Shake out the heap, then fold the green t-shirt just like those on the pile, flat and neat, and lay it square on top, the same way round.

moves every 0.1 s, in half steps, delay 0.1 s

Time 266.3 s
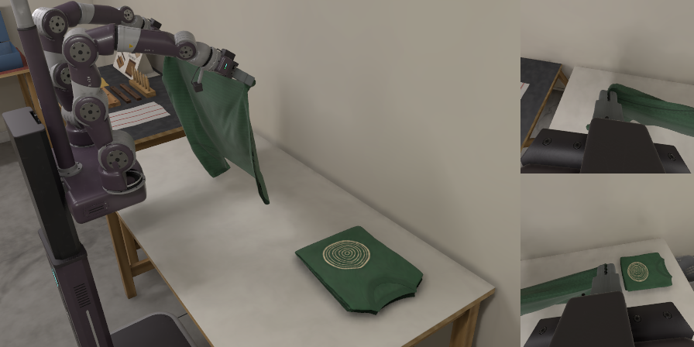C530 R486638619573561530548486413003e379594585 L406638743558561554559514420002e330593661

R504500502
hold
hold
hold
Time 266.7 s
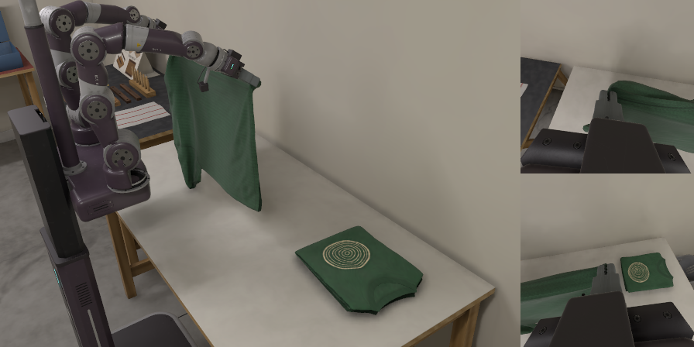C530 R487638620573561530548486413003e379594585 L408639744558561554559514420002e330593661

hold
L503502503
B499500500
B493501500
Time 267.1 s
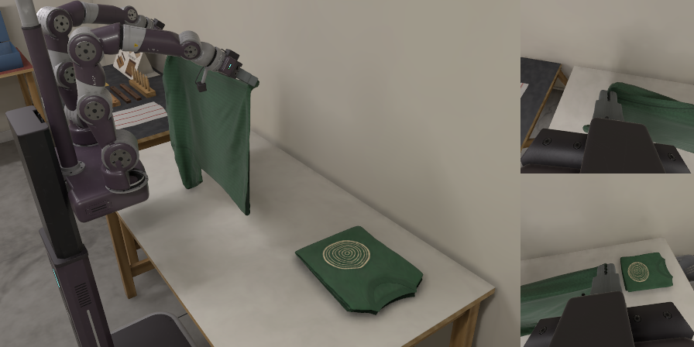C530 R488639621573562530548486413003e379594585 L408639744558561554559514420002e330593661

B483502500
B473502500
B464503500
B455504500
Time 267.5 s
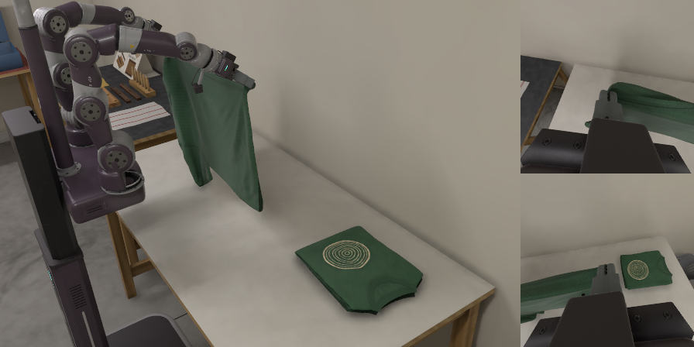C530 R481639617573562530548486413003e369594580 L401639740558562554559514420002e320593655

B448505500
B442505500
B438506500
B435506500
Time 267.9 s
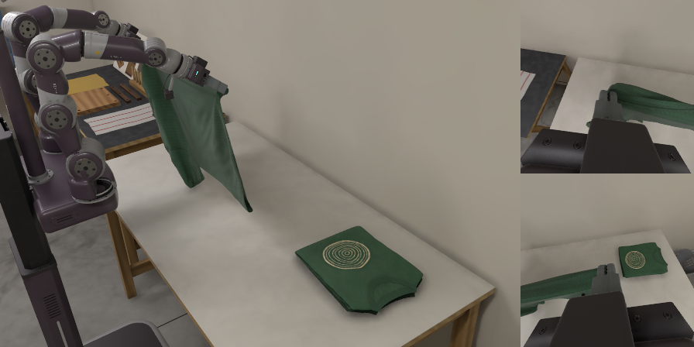C530 R459639606573562530548486413003e347594568 L380639729558562554559514420002e298593644

B433506500
B432506500
B433507500
B436506500
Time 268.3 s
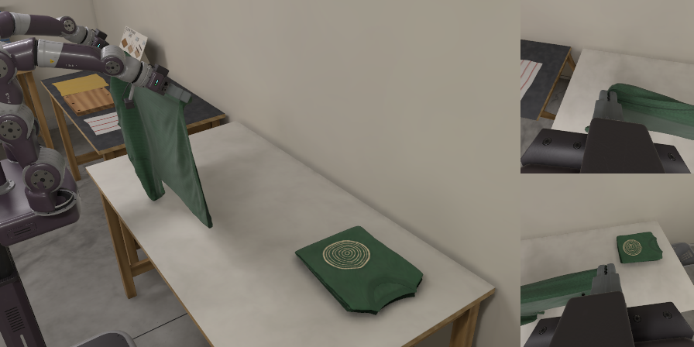C530 R433639592573562530548486413003e321594555 L353639715558561554559514420002e272593631

B440505500
B446505500
B453505500
B461504500
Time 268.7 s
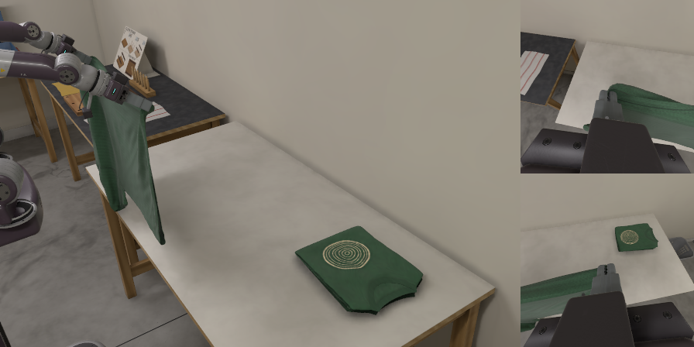C530 R408638578573561530548486413003e300594543 L328638702558561554559514420002e251593620

B469503500
B479502500
B489501500
hold
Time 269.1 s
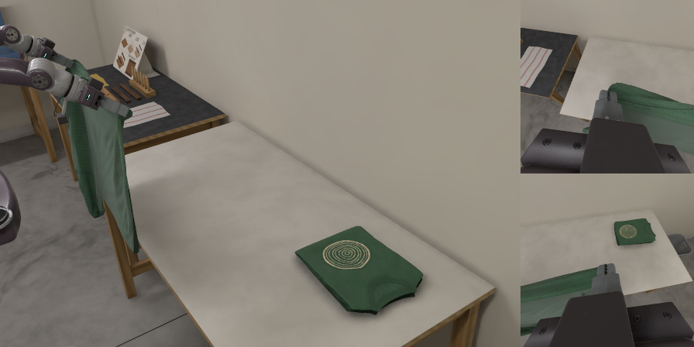C530 R399638574573561530548486413003e291594539 L319638697558561554559514420002e242593615

hold
hold
hold
hold
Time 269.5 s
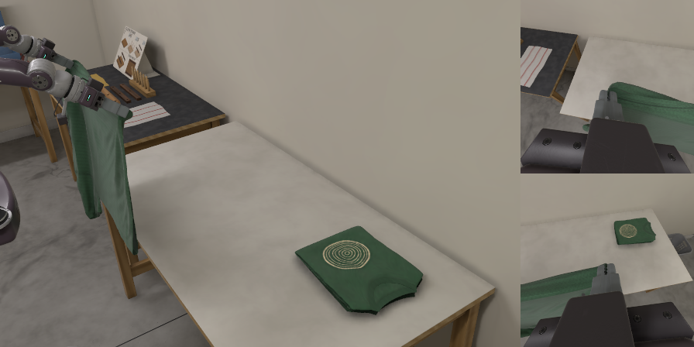C530 R400639575573562530548486413003e291594539 L321639698558562554559514420002e242593615

hold
hold
hold
hold
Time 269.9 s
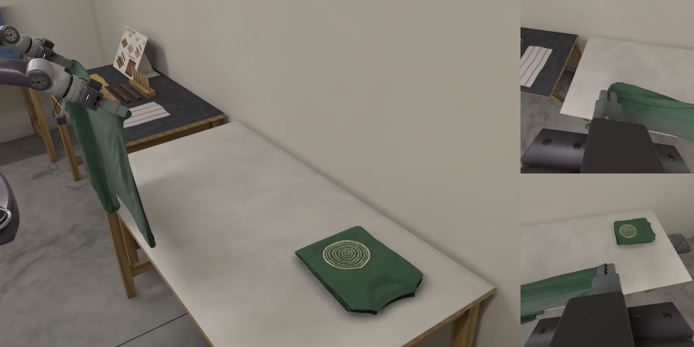C530 R399638574573561530548486413003e291594539 L320639698558561554559514420002e242593615

hold
hold
hold
hold
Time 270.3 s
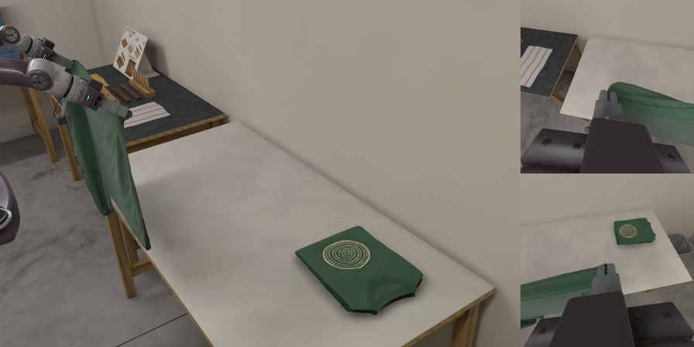C530 R400639574573562530548486413003e291594539 L320639698558561554559514420002e242593615

hold
hold
hold
hold
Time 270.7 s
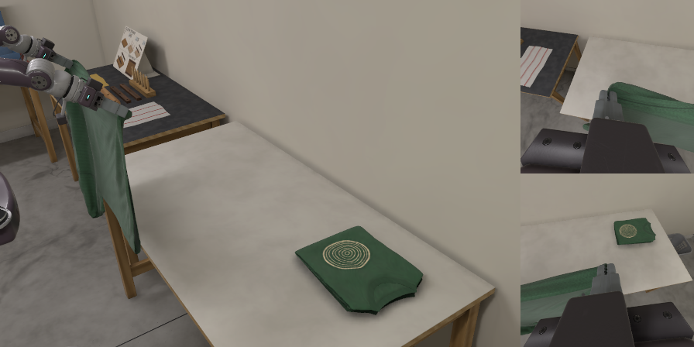C530 R400639574573562530548486413003e291594539 L320639698558561554559514420002e242593615

hold
hold
hold
hold
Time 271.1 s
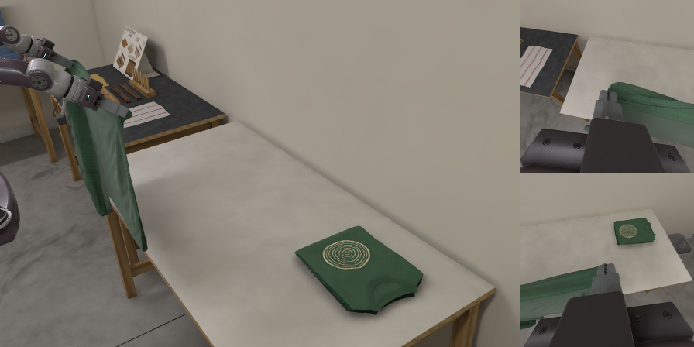C530 R400639574573562530548486413003e291594539 L320639698558561554559514420002e242593615

hold
hold
hold
R488532492495500510500e501510502 L488532492494500508500e501512502
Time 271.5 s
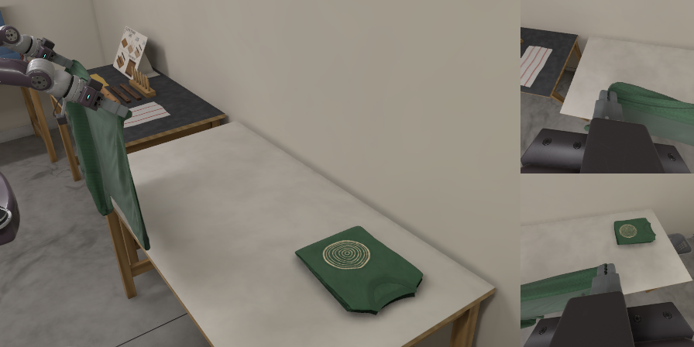C530 R400639574573562530548486413003e291594539 L320639698558561554559514420002e242593615

R476566484490500519500e504510502 L476566484488500516500e504510505
R473580481490500522500e511502504 L473576484485498519500e508504509
R476578481489500523500e518494505 L471576485483498520500e513498515
R477580483489502523500e525496507 L474580485483500520500e517498520
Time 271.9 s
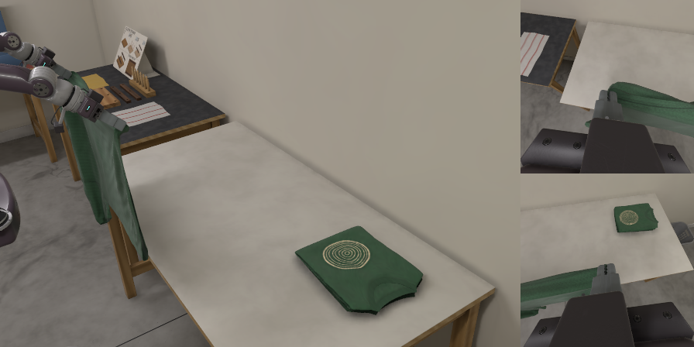C530 R395652572564572527550488414003e293594539 L316652695550572548558513419002e244595617

R478580484489502523500e514500504 L477580486482500519500e521498524
R481580487490500522500e535498509 L480580489483498517500e513500515
R484580488490500522500e524498506 L481578490485498519500e526502533
R487582488490500522500e549502513 L485578492485500519500e518500521
